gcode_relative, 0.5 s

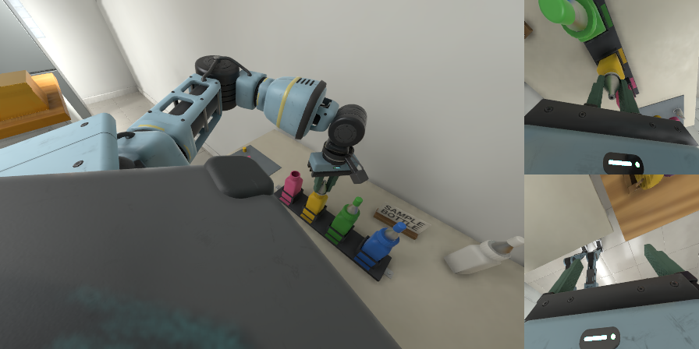R 352 -363 251, 0 -1 -100, 0 -100 1, 110. L 460 256 153, -1 0 -100, -89 45 1, 26. Base. Head 58 47. Camera 132 68 560, 36 59 -73, 85 -52 0

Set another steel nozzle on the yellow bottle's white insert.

T2 G91 G1 X0.2 Y0.0 Z0.4 A0.2 B-0.2 C0.4 S37.7
